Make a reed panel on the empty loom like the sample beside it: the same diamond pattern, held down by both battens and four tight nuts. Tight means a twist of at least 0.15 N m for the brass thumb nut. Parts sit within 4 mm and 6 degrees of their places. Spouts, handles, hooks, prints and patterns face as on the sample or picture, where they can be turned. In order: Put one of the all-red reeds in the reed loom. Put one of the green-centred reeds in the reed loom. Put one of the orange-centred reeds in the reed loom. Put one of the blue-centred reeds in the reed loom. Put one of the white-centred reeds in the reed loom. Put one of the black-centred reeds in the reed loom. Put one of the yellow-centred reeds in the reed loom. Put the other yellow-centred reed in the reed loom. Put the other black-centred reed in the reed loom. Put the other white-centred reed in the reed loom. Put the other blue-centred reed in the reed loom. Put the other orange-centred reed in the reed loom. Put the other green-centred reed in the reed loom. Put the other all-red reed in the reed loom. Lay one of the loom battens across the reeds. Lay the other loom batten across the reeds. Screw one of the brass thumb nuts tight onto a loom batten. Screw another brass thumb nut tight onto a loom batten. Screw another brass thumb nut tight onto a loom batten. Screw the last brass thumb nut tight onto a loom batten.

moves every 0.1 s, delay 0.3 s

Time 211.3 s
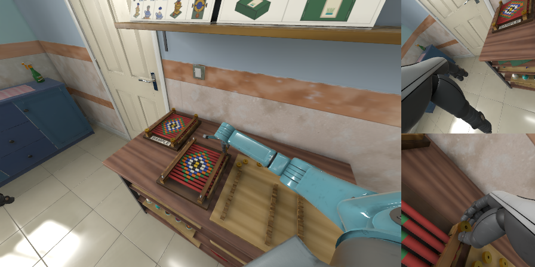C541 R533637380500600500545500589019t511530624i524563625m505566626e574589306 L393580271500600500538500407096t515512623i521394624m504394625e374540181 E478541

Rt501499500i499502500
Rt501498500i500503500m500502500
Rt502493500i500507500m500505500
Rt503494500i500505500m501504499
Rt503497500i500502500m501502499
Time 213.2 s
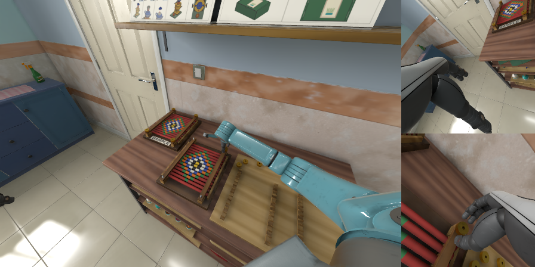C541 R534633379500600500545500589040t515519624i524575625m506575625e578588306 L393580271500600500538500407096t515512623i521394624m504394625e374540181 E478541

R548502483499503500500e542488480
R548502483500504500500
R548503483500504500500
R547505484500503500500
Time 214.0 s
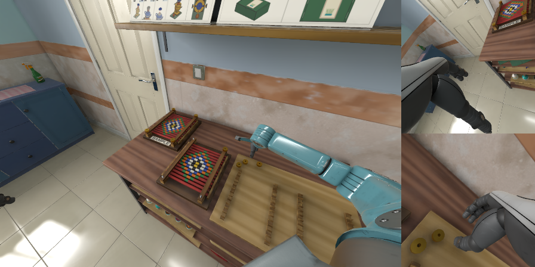C541 R571632367500600500553500585041t515519624i524575625m506575625e609578290 L393580271500600500538500407096t515512623i521394624m504394625e374540181 E478541

R501512499
R500504500
R500501500
hold
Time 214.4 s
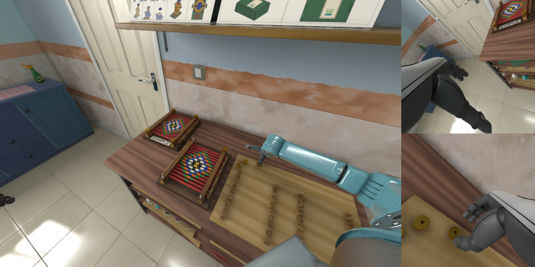C541 R578641364500600500554500584041t515519624i524575625m506575625e611579287 L393580271500600500538500407096t515512623i521394624m504394625e374540181 E478541

hold
R500509500t500506500i499495500m500495500
R499517500t500511500i499489500m500489500
R499519499t501506500i499498500m500498500
R500514500t502517496i499492499m500493498
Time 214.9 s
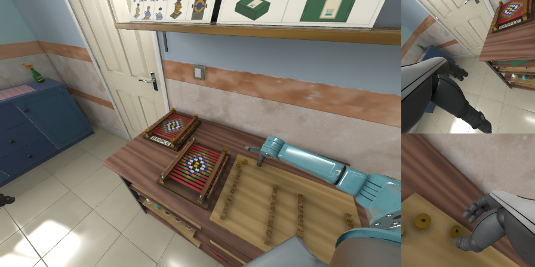C541 R578642364500600500554500584041t515519624i524575625m506575625e610580287 L393580271500600500538500407096t515512623i521394624m504394625e374540181 E478541

R500508500t500501500i500497500m500497500
Rt500505499i500496499m500496499
R500501500t501518494i499490497m500490497
R500501499499500500500t504534485i498484494m499485493
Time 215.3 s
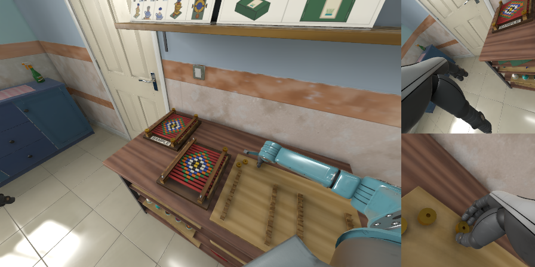C541 R578649364500600500554500584022t516530623i523568625m506568625e608583286 L393580271500600500538500407096t515512623i521394624m504394625e374540181 E478541

Rt504535483i498483494m499484492
R500500500t505535484i498482494m499482493
R500498500t504534484i497481494m500482493
R500495500t504533485m500483493
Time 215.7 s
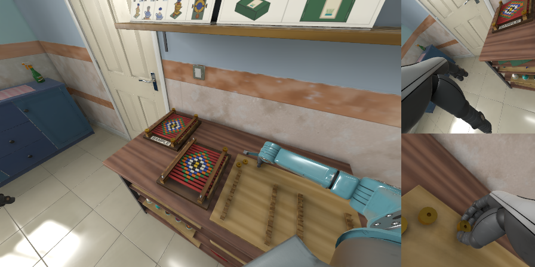C541 R578649364500600499554501584019t515532623i524566625m506566624e608583286 L393580271500600500538500407096t515512623i521394624m504394625e374540181 E478541

R501488501t504530487i497483495m500485494e505492503
R500479500t503525490i499486496m500487495e508488504
R497467498500498500500t502521492i499488496m501489496e511482503
R492459496500494500500t501518494i499490497m501491497
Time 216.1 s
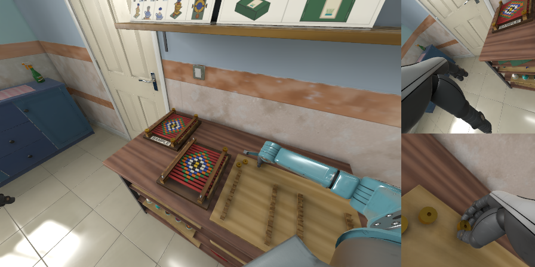C541 R578648364500600499554501584019t515532623i523566625m505565625e609582287 L393580271500600500538500407096t515512623i521394624m504394625e374541181 E478541

R480463489500488500500t501515495i498491497m501492497
R467474480500484500500t501513496i499492498m500493497
R459486475500482500500t501513496i499493498
R456494473500481500500t501515496
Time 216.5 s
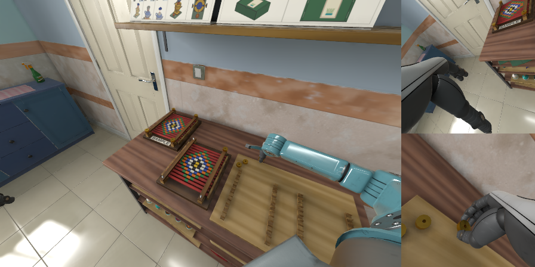C541 R576634363500600500549500587019t515531623i524566625m506566625e614574288 L393580271500600500538500407096t515512623i521394624m504394625e374540181 E478541

R455498472499481501500t502517495i498492498m500492497
R454499472499481501500t502520493i498490497m500491496
R454499473500482500500
R454499473500482500500e487515505
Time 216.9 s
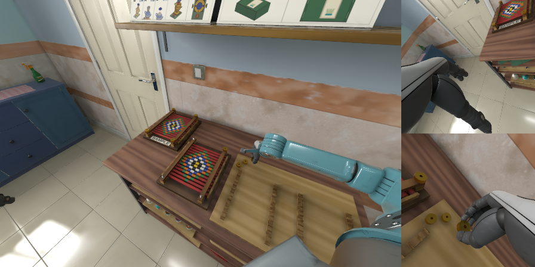C541 R559629352500600500525500597020t515530624i524566625m506566625e613575287 L393580271500600500538500407096t515512623i521394624m504394625e374540181 E478541

R455498473500481501500
R455498473500481501500t502520493m500490496
R455499472499482500500i499489496
R455499472500482500500t502521492
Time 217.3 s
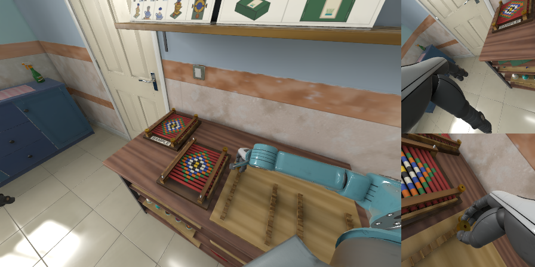C541 R540628341500600500498500600020t515531624i524566625m506566625e608581289 L393580271500600500538500407096t515512623i521394624m504394625e374540181 E478541

R454498473500481500500i498489497
R455498473500481501500
R456500473499482501500t503522492m499489496
R459502475499484500500i498488496e473513507
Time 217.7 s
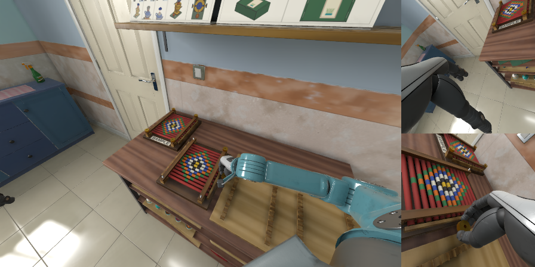C541 R521627329500600500472500596019t515531624i524565625m507566625e598590291 L393580271500600500538500407096t515512623i521394624m504394625e374540181 E478541

R470506482500490500500t503521492e478510504
R482509489t502520493
R492508495500499501500
hold
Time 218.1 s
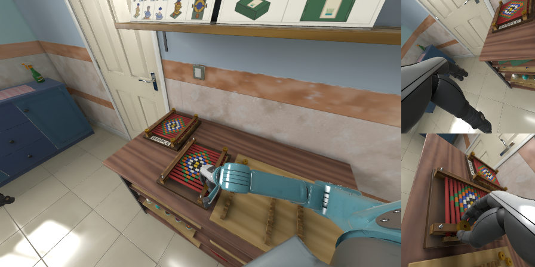C541 R504628318500600500449500586019t516531623i524566625m506566625e587596293 L393580271500600500538500407096t515512623i521394624m504394625e374540181 E478541

Ri499489497m500490496
hold
Rt502520493
R501501499t502519493i498490497
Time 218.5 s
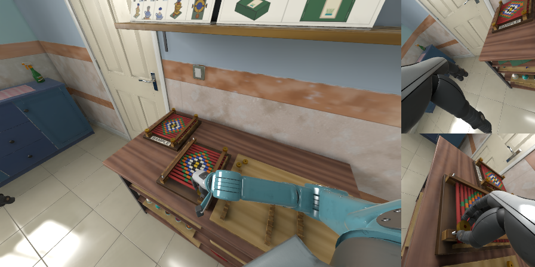C541 R500630316500600500448500585019t516531624i524566625m506566625e585597292 L393580271500600500538500407096t515512623i521394624m504394625e374540181 E478541

R501503499m500491497
R501505499t502518494
R501506499
R501506498
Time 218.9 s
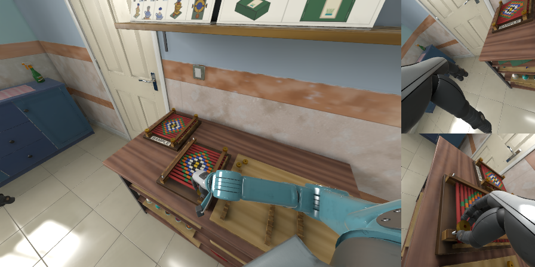C541 R501631316500600500448500585019t516531623i524566625m506566625e586597292 L393580271500600500538500407096t515512623i521394624m504394625e374540181 E478541

R501505498
R501505499
R501505500
R500505500
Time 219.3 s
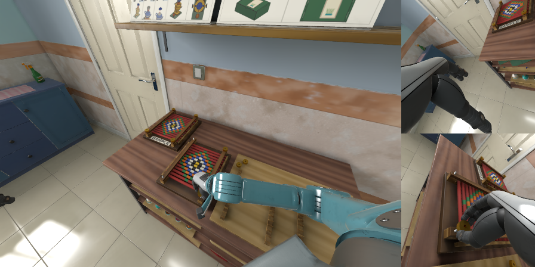C541 R501633315500600500448500585020t516531624i524566625m506566625e587598290 L393580271500600500538500407096t515512623i521394624m504394625e374540181 E478541

R500504500
R500504500
R500504500
R500503500
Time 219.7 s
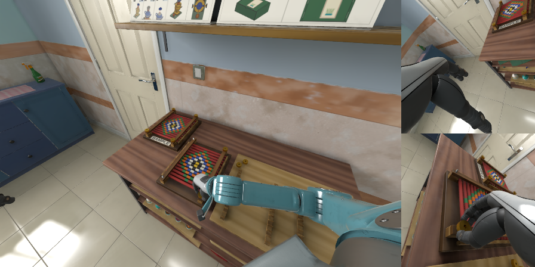C541 R501635315500600500448500585020t516531624i524566625m506566625e587598290 L393580271500600500538500407096t515512623i521394624m504394625e374540181 E478541

R500502500
hold
hold
R500501499499519499500t502519493
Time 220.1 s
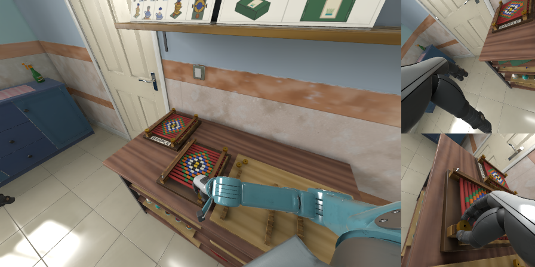C541 R501636315499600500448500585020t516531624i524566625m506566625e587598289 L393580271500600500538500407096t515512623i521394624m504394625e374540181 E478541

R500502499499538499500
R499502499500547499500e453527481
R499502499500545499500t502520493i498489497m499490496
R500502499500529499500
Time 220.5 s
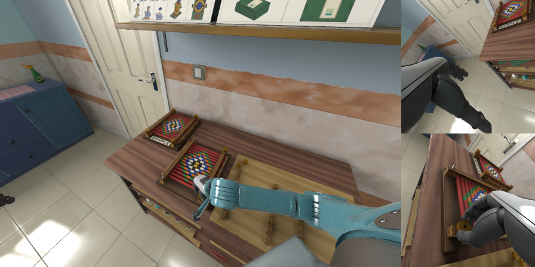C541 R501636315500600499471501596020t516531623i524566625m507566625e580603286 L393580271500600500538500407096t515512623i521394624m504394625e374540181 E478541

R500502499500512499500
Rt502521492i498488496m500489496
hold
Rt502522492
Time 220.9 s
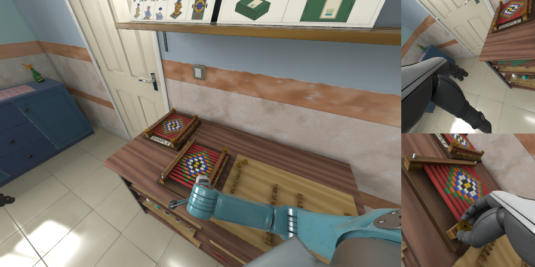C541 R501637315500600500513500599019t516531623i524566625m506566625e567609281 L393580271500600500538500407096t515512623i521394624m504394625e374540181 E478541

R501502500t501511497i499494499m500494498
R500501501t500500501i500500501m499500500
R500501501499499500500t500499500i500501500m500501500
Rt500499500i500502500m500502500
R500501501500487500500t500499499i500503499m500502500
R501501500500466500500t500498499i500503500m500503500
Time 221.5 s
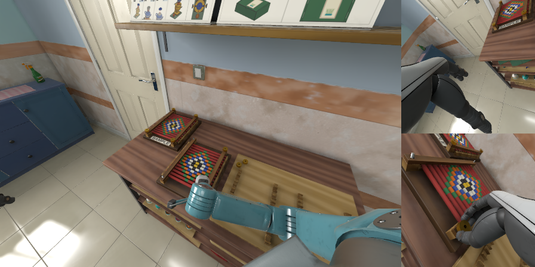C541 R500636316500600499513501599022t516529624i524567626m505566625e567609281 L393580271500600500538500407096t515512623i521394624m504394625e374540181 E478541

R501500500500450501500t500498499m500503500e553474522
R501500500500443501500t500498500m500501500
R501499501500454501500t500497500
R500499500499477501500t500497501m501500500
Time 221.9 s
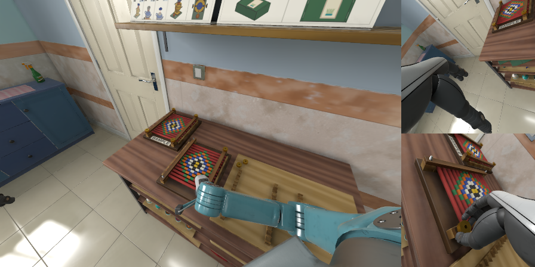C541 R501637316501600500472501596028t516527623i524570625m506570625e579603286 L393580271500600500538500407096t515512623i521394624m504394625e374540181 E478541

Rt499498501m501501500
Rt499498501i500501500
hold
Rt500502500i500498500m500498500
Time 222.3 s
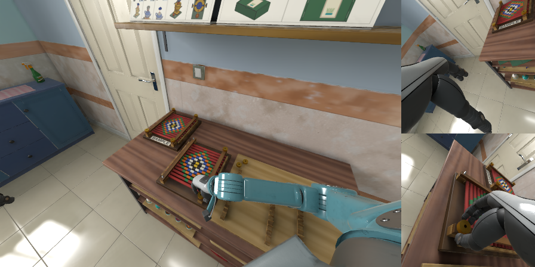C541 R501637315501600499436501577031t516524624i524570625m506570625e589595291 L393580271500600500538500407096t515512623i521394624m504394625e374540181 E478541

R500499501t500505500i500496500m500496500
R499498501501500501500t500505500i500496500
Rt500505500i500495500m500496500
R500500500500504500500t500503499i500499500m500499500
R500500500500523500500t501516495i499493498m499494498
